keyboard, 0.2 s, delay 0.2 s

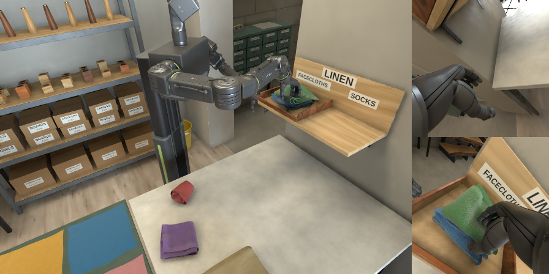R 335 538 1033, 1 100 1, 86 -1 51, 47, tips 12 9 104, 18 69 105, 3 69 105, -11 69 102, -24 70 91. L 258 751 1269, 12 99 -6, -90 13 42, 60, tips 13 -3 104, 18 -76 105, 3 -75 105, -11 -76 102, -23 -77 91. Base. Camera 907, -4 58 81, 100 8 0

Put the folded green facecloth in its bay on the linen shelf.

R> x1 middle 0 -1 1
